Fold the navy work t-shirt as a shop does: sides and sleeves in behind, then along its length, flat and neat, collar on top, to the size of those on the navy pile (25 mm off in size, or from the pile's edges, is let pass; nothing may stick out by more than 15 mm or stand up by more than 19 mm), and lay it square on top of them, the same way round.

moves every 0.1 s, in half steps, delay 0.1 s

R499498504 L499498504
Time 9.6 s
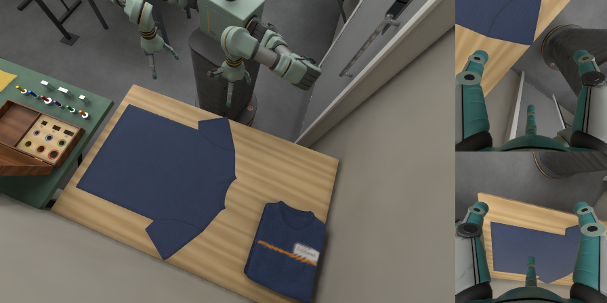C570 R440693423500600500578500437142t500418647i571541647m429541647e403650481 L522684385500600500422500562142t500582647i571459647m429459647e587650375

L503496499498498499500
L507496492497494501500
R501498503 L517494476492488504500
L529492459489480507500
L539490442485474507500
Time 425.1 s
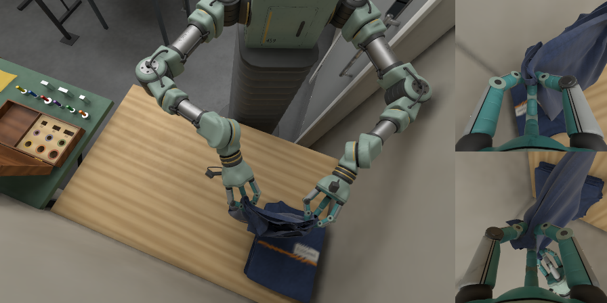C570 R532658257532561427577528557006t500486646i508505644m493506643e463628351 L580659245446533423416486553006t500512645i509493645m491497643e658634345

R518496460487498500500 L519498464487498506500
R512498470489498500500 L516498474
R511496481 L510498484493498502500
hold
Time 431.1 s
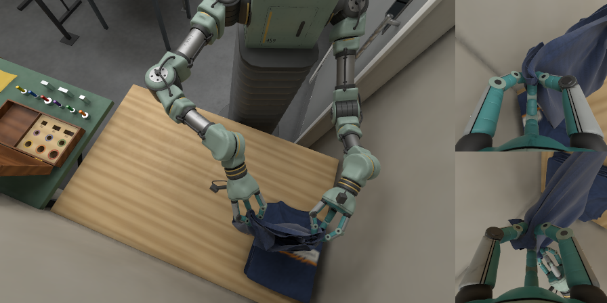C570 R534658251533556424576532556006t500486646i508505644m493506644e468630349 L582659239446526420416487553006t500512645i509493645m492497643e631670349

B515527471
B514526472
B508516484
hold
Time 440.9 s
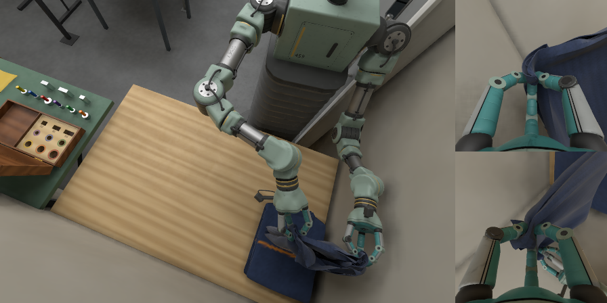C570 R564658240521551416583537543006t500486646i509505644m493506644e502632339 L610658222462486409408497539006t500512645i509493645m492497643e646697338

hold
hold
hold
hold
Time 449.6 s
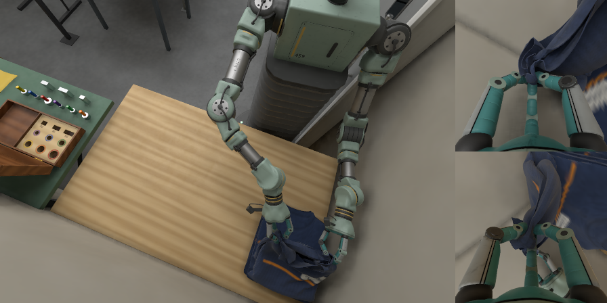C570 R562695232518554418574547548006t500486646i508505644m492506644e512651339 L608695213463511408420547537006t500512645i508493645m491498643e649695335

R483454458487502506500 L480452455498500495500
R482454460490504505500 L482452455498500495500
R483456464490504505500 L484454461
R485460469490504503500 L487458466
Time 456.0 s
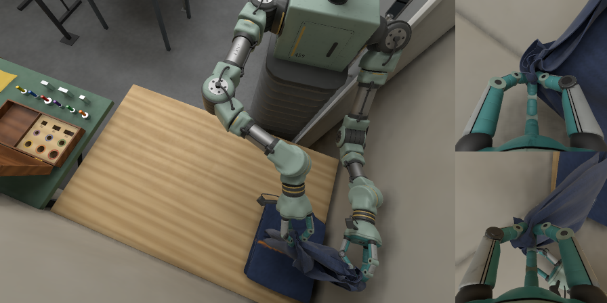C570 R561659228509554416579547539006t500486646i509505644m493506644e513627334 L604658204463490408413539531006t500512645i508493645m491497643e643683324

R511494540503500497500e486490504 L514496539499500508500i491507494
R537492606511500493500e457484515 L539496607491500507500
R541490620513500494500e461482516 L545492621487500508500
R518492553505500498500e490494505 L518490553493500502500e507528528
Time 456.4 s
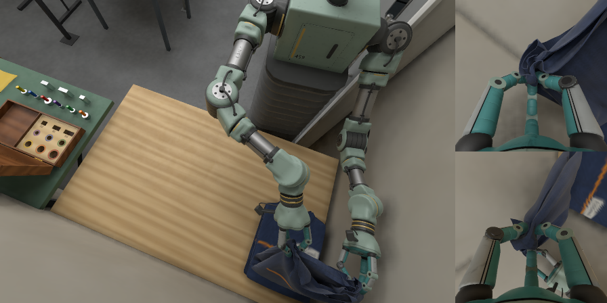C570 R563659235510556418580545540006t500486646i509505644m493506644e508625336 L607659210463488408412535531006t500512645i508493645m491497643e644692332

R487498466495500502500 L485494465503500497500e487464464
R460506397489500507500 L457498394511500493500
R451510373487500508500 L447502372515500493500
R455522391487500508500 L453518391515500493500
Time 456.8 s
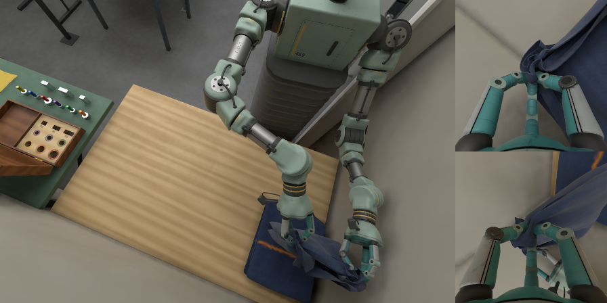C570 R560659227509554416579547539006t500486646i509505644m493506644e514627334 L603659202463491408412536532005t500512645i508493645m491497643e641682323

R466540420 L466538422516500491500
R478572459 L485568459517500489500
R489594483498500499500 L495592485518500489500
R499616504503500497500 L507612505518498489500
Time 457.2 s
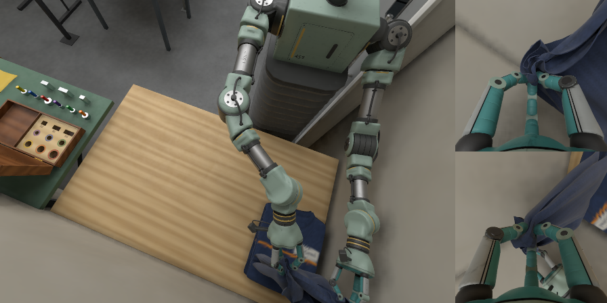C570 R556670216508551414578550537006t500486646i509505644m493506644e522635332 L598669191462502408415538536005t500512645i508493645m491497643e641668314

R505626517506500496500 L509622518518498489500
R508610526508502494500 L508608530513500492500
R510580533508502496500 L508576539508500494500
R512548538506500496500e494526506 L510546544
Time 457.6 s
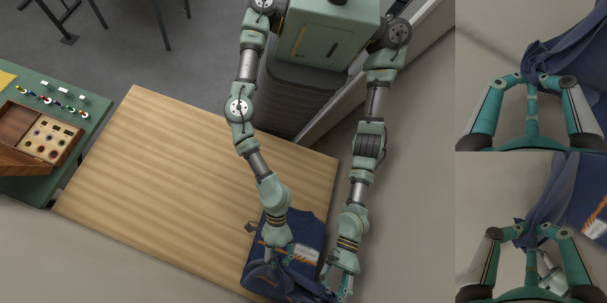C570 R556687217509554416579547539006t500486646i509505644m493506644e525646333 L599687192463511408416539538005t500512645i508493644m491497643e643669314

R511534540506500496500e490516505 L513530547503500499500
R507522534 L512518538
hold
hold
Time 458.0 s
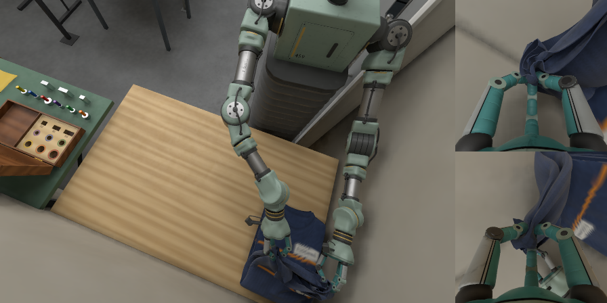C570 R558694223510556418580544540006t500486646i509505644m493506644e522648335 L602694198463512408416539539005t500512645i508493644m491497643e644678320

hold
L499494508
hold
R500496506
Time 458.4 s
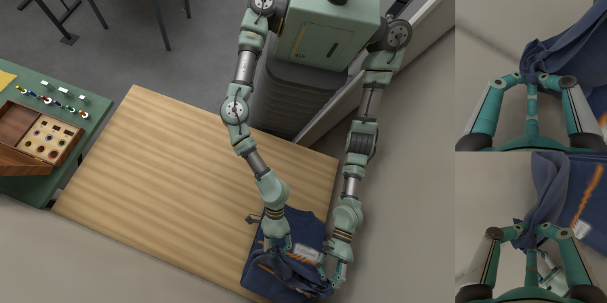C570 R559694223510556418580544540006t500486646i509505644m493506644e522648335 L602694198463512408416539539005t500512645i508493644m491497643e644678320

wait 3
R500496506
hold
R499496508
hold
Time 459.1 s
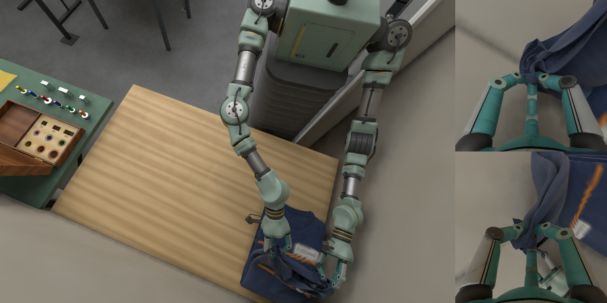C570 R559694223510556418580544540006t500486646i509505644m493506644e522648335 L602694198463512408416539539005t500512645i508493644m491497643e644678320

hold
hold
hold
R501498509 L501494515
R503498516502498501500 L503494522497500501500
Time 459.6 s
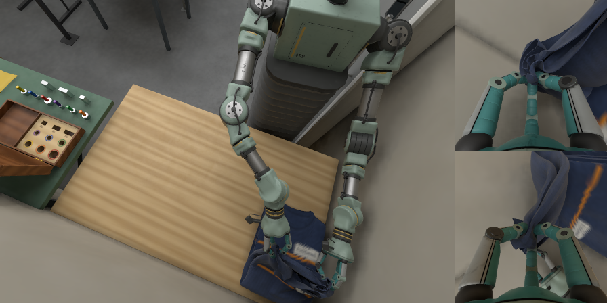C570 R559694223510556418580544540006t500486646i509505644m493506644e521648335 L602694198463512408416539539005t500512645i508493644m491497643e644679320

R507500528503496499500 L508498537497500503500
R510502537504494499500 L515502550494500504500
R515506548505492498500 L521506562494500504500
R516512552505492498500 L524510570492500504500
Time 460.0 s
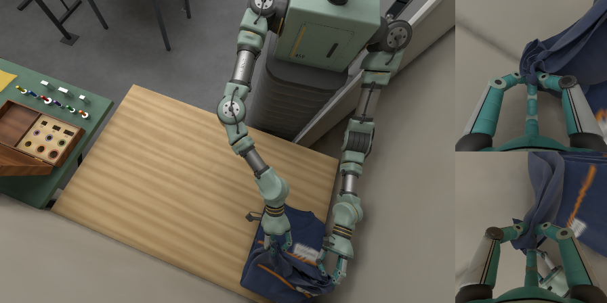C570 R560695228513558419579543543006t500486646i509505644m493506644e517649336 L604695204463510408416538538005t500512645i508493644m491497643e645687327

R517516555505492498500 L524514570
R517520555507492498500 L524518570
R520526553508492496500 L524524565
R518532553508492496500 L524528564
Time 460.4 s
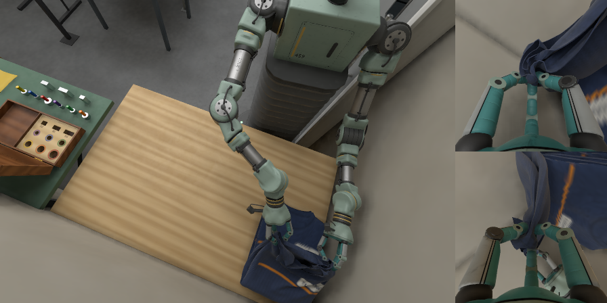C570 R563698235517560422578541548006t500486646i509505644m493506644e512651339 L608698214462507408415538537005t500512645i508493644m491497643e649698339

R517534548508492496500 L522532558500500500500
R513532543508494496500e491512507 L518530551502500501500
R510526531 L512526538
R507516522505498498500 L508516526
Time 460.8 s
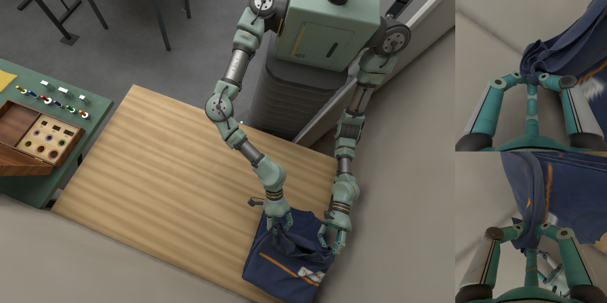C570 R566704243521563425577537553006t500486646i509506644m493506644e509654341 L612704223462508408415537538005t500512645i508493644m491497643e652703347

R504508514503498499500 L505508515
L501502509
hold
hold
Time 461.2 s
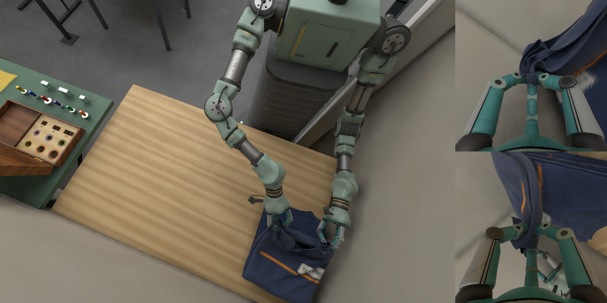C570 R567706245522564426577535554006t500486646i509506644m493506644e509654341 L612706225462508408415537538005t500512645i508493644m491497643e653704348

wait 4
R500496500
hold
hold
hold
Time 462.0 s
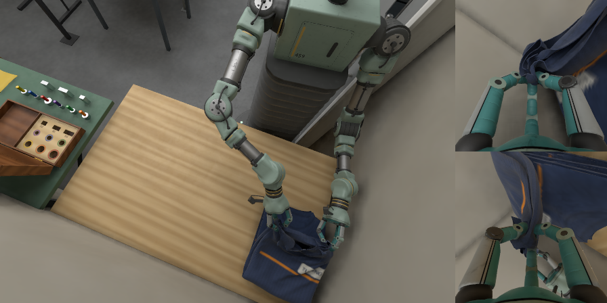C570 R566706244522564426577535554006t500486646i509506644m493506644e509654341 L612706225462508408415537538005t500512645i508493644m491497643e653704348

hold
R502498507 L502500507
R502504511 L504504512501498498500
R506514519503498499500 L508514520503498499500
R508524526 L509522529
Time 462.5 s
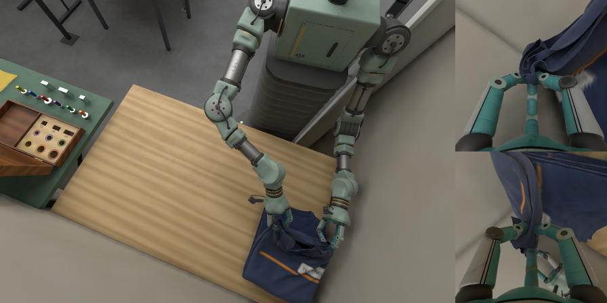C570 R567708246523564427576535554006t500486646i509506644m493506644e509655341 L613707227463509407415537537005t500512645i508493644m491497643e652705350

R510532531505498498500 L513532536505500498500
R513540536505498498500 L514538539505500498500
R513544534507498498500 L515544537508500496500
R513548534507498498500 L513546534508498496500
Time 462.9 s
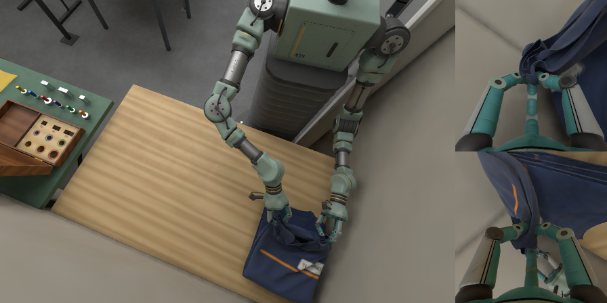C570 R569714250524566429576532556006t500486646i509506644m493506644e508659343 L615713232463512408416537538005t500512645i508493644m491497643e654708355

R512550532507500498500 L512548534510498495500
R513550530507500498500 L510548531512500496500
R512548527505500498500e513524506 L510546527512500496500
R509544522505500498500 L509542522512500496500
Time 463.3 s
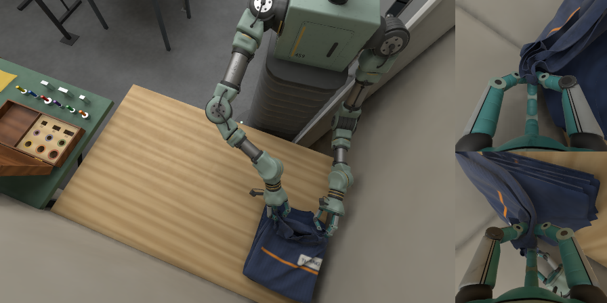C570 R571724255525569432576529558006t500486646i509506644m493506644e510664345 L617723237464520409416537541005t500512645i508493644m491497644e655710360

R507534517505500498500 L507534517510500497500
R504522512 L504522512507500498500
R501510509
L501502504503500499500
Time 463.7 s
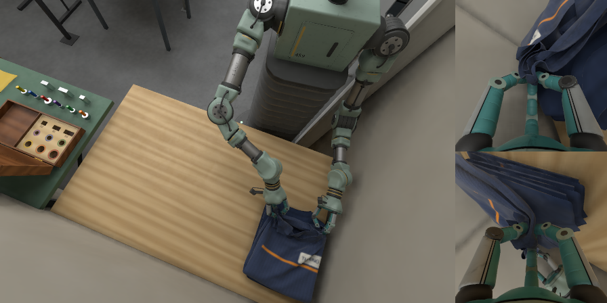C570 R572728257526570433577527558006t500486646i509506644m493506644e511667346 L618728239464523410417536542005t500512645i508493644m491497644e656710361

hold
hold
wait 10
R502498507 L502498507
R504502512 L504500512
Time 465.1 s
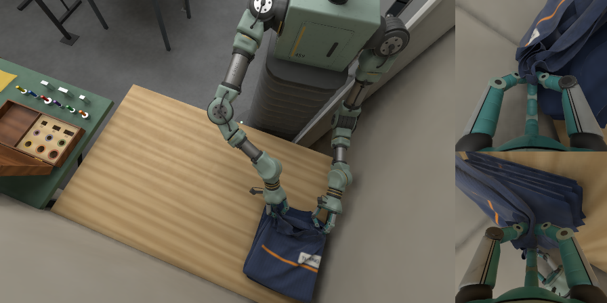C570 R572728257526570433577527558006t500486646i509506644m493506644e511667346 L618728239464524410417536542005t500512645i508493644m491497644e656710361

R507506522503500499500 L508506520503500499500e498506512
R510508527 L510508525
R508506526 L510508525
R505506521 L508504520
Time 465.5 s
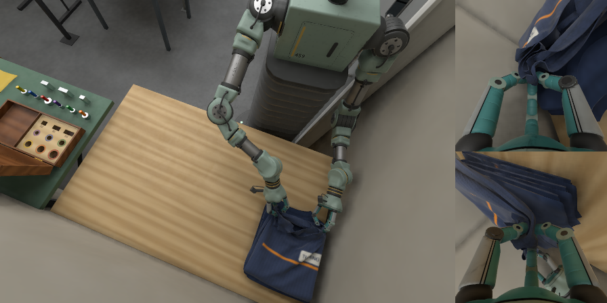C570 R573730260526570434577526558006t500486646i509506644m493506644e510668347 L620729242465525410417536543005t500512645i508493644m491497644e656712364

R504502512
L502498507
hold
hold
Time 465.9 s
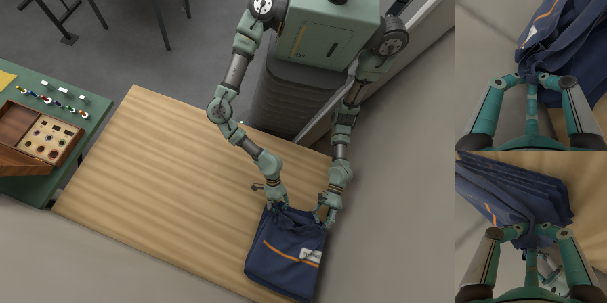C570 R574730261526570434577526558006t500486646i509506644m493506644e510669348 L620730243465525410417536543005t500512645i508493644m491497644e657712366

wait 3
R499494504503500499500t500509496i493495496m506494496
Rt500508496m505495497
R499492504505500498500t500505497i497498498m502497498 L501496504t500496498i496505497m505500498
R501492504t500499499i503501501m496501501 Lt500502500i503500500m498496501
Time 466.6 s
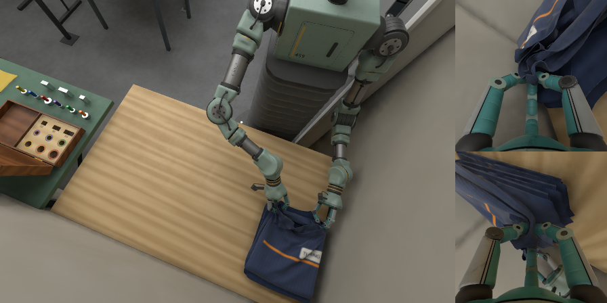C570 R574730261527571435577525559007t500486646i509506644m493506644e510668347 L620730243465525410417536543005t500512645i508493644m491497644e657712366

R501490504505500498500t500487500i514508502m484507502 Lt500513502i514494502m487490503
Rt500495501i508504503m490503503 L501494504t500507502i509497502m491493503
R501492504504500499500t500487501i514507502m484507502 Lt500514501i514493502m486491502
R499492504504500499500t500488501i512507501m487507501 Lt500511500i511494501m489493501
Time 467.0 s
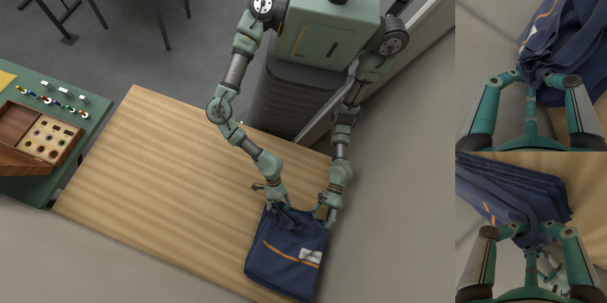C570 R574729262527572437577523559027t500478646i518511647m482511646e509667347 L621730244465525410417536543025t500521647i518490646m482490646e657712366

Rt500489500
Rm494504500 Lm495497500
hold
hold
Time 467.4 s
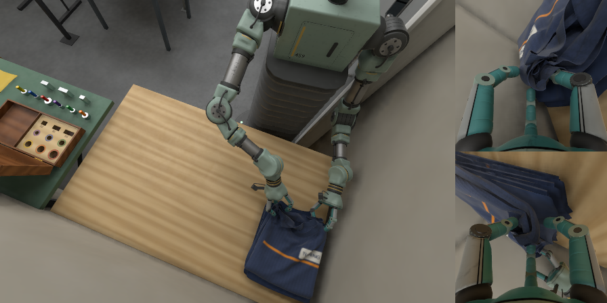C570 R574729262528573438577521560052t500466647i529517647m471517647e509666346 L621730244465525410417536543048t500532647i528484647m473484647e657712366

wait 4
R502498507501500498500 L502496507
R502498511503500499500t500499500 L502498511
R505498521505500498500 L508498520
R507498530508500496500i501500500m499500500 L509498529
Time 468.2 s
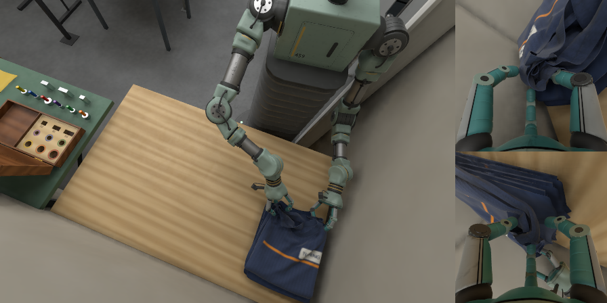C570 R574729263528574439577520560052t500466647i529517647m471517647e509666347 L621730245465525410417536543048t500532647i528484647m473484647e657713367

R508498537512500496500 L513500536497500501500
R508498543515500495500t500499500 L515500543
R506496544515500495500e487488500 L516498546
R506494544515500495500 L516496546497500501500
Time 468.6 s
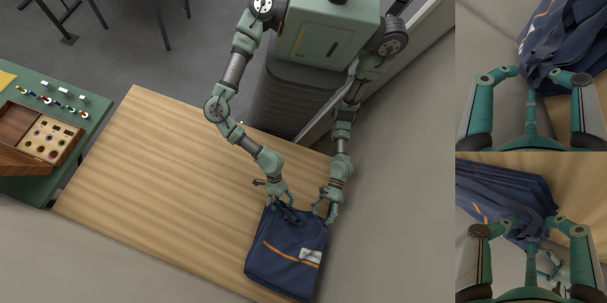C570 R576729270530577444578514561054t500465647i530517647m470517647e507666347 L624730251464524410417536542048t500532647i528484647m473484647e660714374

R504488544514500496500 L514494545
R504482544514500496500i501501500m499501500 L514492545497500501500
R501478540514500496500 L513490543
R500478536514500496500 L512490538
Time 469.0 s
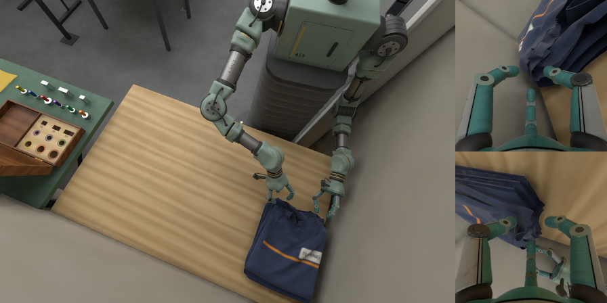C570 R577727277532581451578507562055t500465647i531518647m469518647e504663348 L626729258464523410417536542048t500532647i528484647m473484647e663715381

R499482527 L509490529498500499500
R500486519507500498500 L506492519
L502494511
R501494504
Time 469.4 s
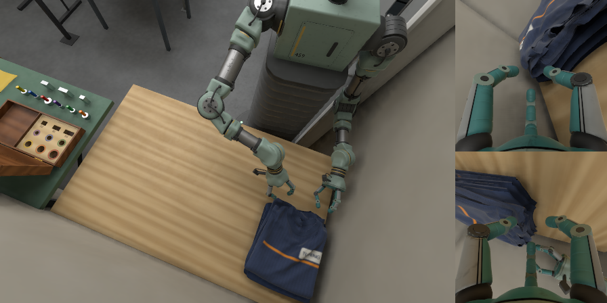C570 R577725280533583455579503562055t500465647i531518647m469518647e502661348 L627728262464523409417537542048t500532647i528484647m473484647e664715385

hold
hold
R499488504499500502500t500497500i502501500m498501500
R499476504501500503500t500496500i503502500m497502500
R495454502502500505500t500491500i508504500m492504500
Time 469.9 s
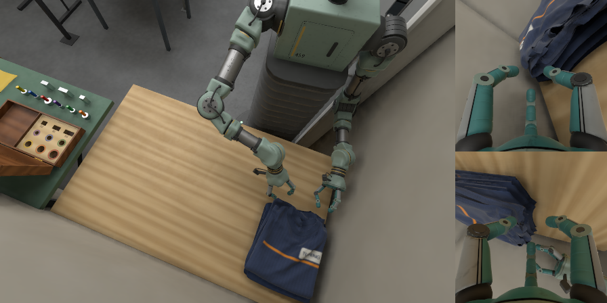C570 R577724280532583455578503562059t500462647i532519647m468519647e502660347 L627728262464523409417537542048t500532647i528484647m473484647e664715385

R493434502504500508500t500497500i503501500m497502500
R491414497503500510500t500491500i509505500m492505500e497428473
R489404494505500510500t500497500i503502500m497502500
R489402488504500512500t500489500i510506500m490505500
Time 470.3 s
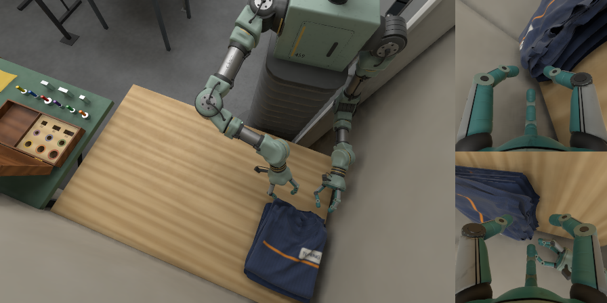C570 R575712280528585456578506562075t500454647i539523647m461523647e500650344 L627728262464523409417537542048t500532647i528484647m473484647e664716385

R491404484504500512500t500497500i502502500m497501500
R490406473502500511500t500490500i509505500m491505500
R491410465503500510500t500497500i503502500m497502500
R491414452501500509500t500489500i510506500m490506500
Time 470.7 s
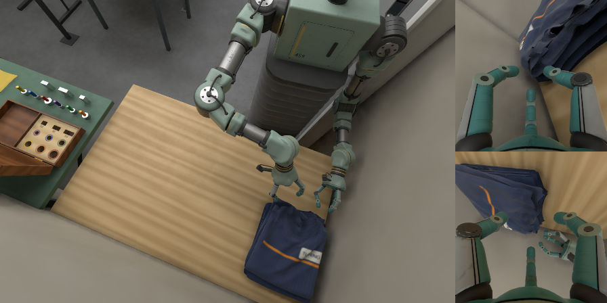C570 R573696275523588458578509562091t500446647i546527647m454526647e502637340 L627728262464523409417537542048t500532647i528484647m473484647e664716385

R493418440500500511500t500496500i504502500m496502500 L499498502
R495420428500500511500t500489499i510506499m490506499
R498424421500500511500t500497499i503502499m497502499
R499432419501500509500t500489500i510505500m490506500
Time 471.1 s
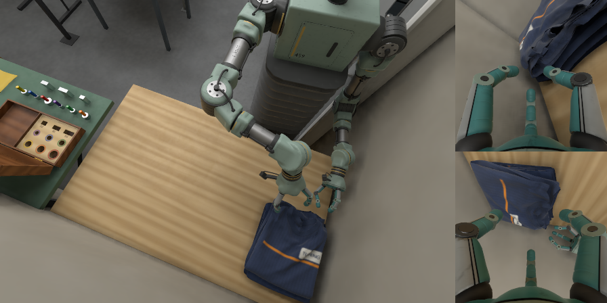C570 R572682262517590459577514562109t500437646i554531647m446531646e510627336 L627728262464523409417537542048t500532647i528484647m473484647e664716385

R498442425501500509500t500497501i501501500m499501500
R497456442t500491500i508504500m492505500
R497470461499500504500t500487500i512507500m488507500
R498484480t500488500i514508499m487508499
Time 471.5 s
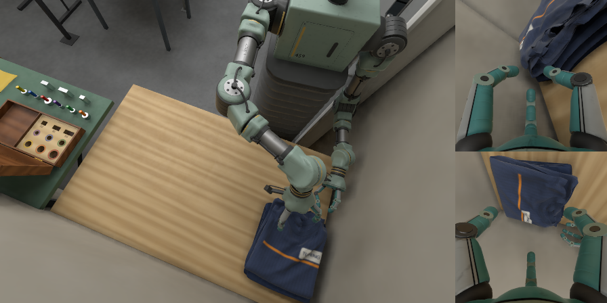C570 R572676253514591460577516562128t500427647i562536647m438536647e520622332 L627728262464523409417536542048t500532647i528484647m473484647e664716385

Rt500493500i509505499m491505499
Rt500496500m497502500
hold
hold
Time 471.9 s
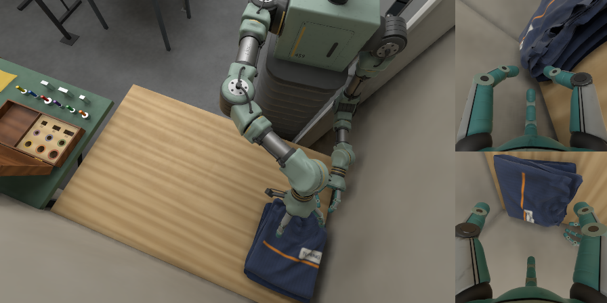C570 R572675251514590459576516562142t500418647i571541646m429541646e521621332 L627728262464523409417536542048t500532647i528484647m473484647e664716385

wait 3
R497498503
hold
hold
R494500500499500502500 L499488502497500501500
R491500497498500506500 L498478499
R483504488495498509500 L495458496496500501500
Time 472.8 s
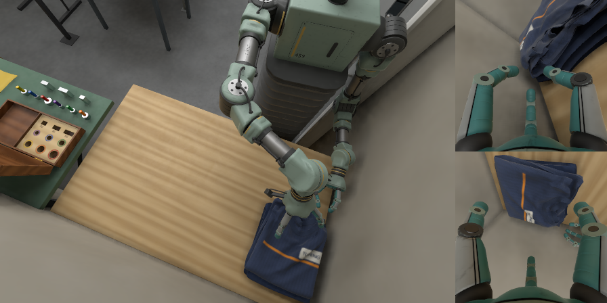C570 R571675251513590459576517562142t500417647i571541646m429541647e521622332 L627727262464522409417536542048t500532647i528484647m473484647e664716385

R477506481492498512500 L491442490495500502500
R469512474488500515500 L486426485492500504500
R464514470487500519500 L482418479494500504500t500499500i499501500m501501500
R462516468485500520500 L478416471495500507500t500496499i494503498m506504498
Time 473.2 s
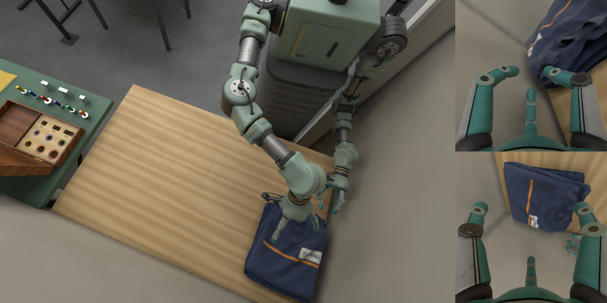C570 R566677246506589454574527561142t500417647i571541646m429541647e522622332 L625717260464518409416536540048t500532647i528484647m473484647e661716382

R461516467485500520500 L476416464499500510500t500497500i498501500m502501500e463494447
R461516467485500520500 L473422455500502513500t500497499i496502499m504502499e463490436
R461516467486500521500 L472426448501502515500t500499501i500500501m500500501
R464514469487500519500 L471434443502502513500t500498499i496502499m504502499
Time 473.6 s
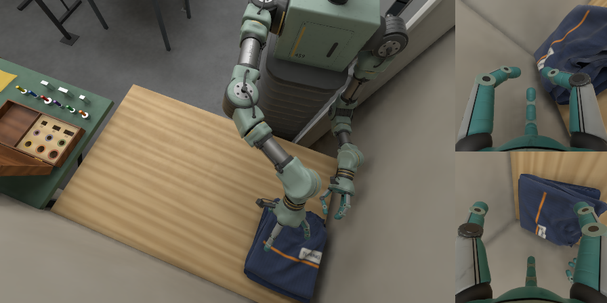C570 R559681239495584446569542559142t500417647i571541646m429541647e524624331 L621702251462515409414530541040t500528646i524486646m476486646e655714373

R467512474488500517500 L474444447500502511500t500500501i500500501m499500501
R475508481489498513500 L479458457501502509500m499500500
R482504490 L485472469500500506500
R491500497496500505500 L491484484
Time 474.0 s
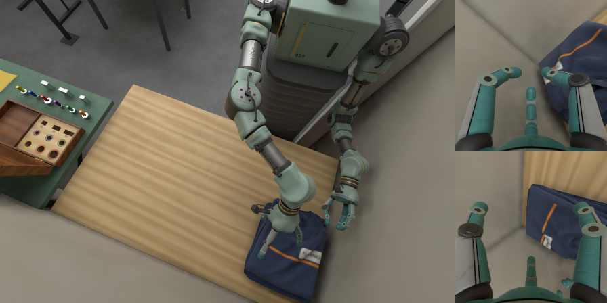C570 R554683235489581442566550557142t500417647i571541646m429541647e526626331 L617696243461514409413525542040t500528647i524486647m476486646e652712363

hold
hold
hold
hold
hold
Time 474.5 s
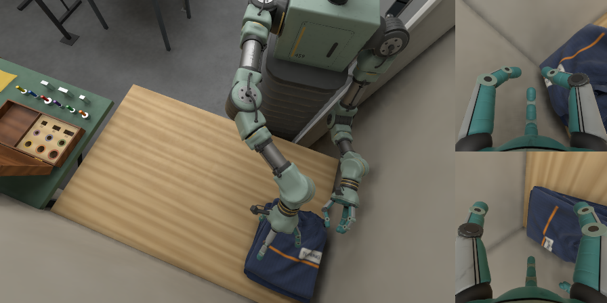C570 R554683235488580442566550556142t500417647i571541646m429541647e526626331 L617696243461514409413525541040t500528647i524486647m476486646e651711362

hold
L499498502
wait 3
R506500513501498498500t500501500i499499500m501499500 L497500508502502501500t500502500i503499500m498499501
R514502522499496497500t500505501i494497502m506496502 L494506511t500503500i504498500m497498501
R527510539500490494500t500504500i497498500m503498500 L492514518505504504500t500509499i509495499m492495500
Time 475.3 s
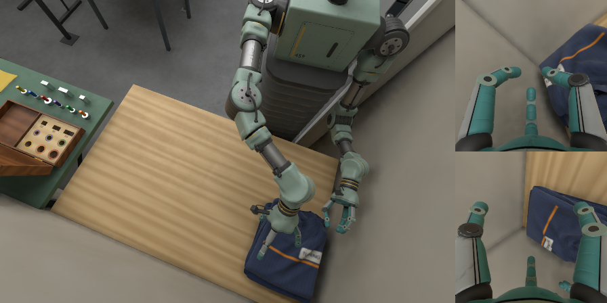C570 R555683236489581442566550557142t500419647i569540647m431540647e525626331 L617696243460514409413525542043t500530647i526486647m475485647e651711363

R541518552499486491500t500508500i496498500m507496500 L489524526507504505500t500503500i502498500m497498500
R551530566500482487500t500508499i497499499m502499499 L485530531510506508500t500509500i508495500m492495500
R559538574501480485500t500506499i494497499m505497499 L484534533512506508500t500503500i503498500m497498500
R557546573501478485500t500508499i491495499m508496499 L486536529514508509500t500511500i510494500m490494500
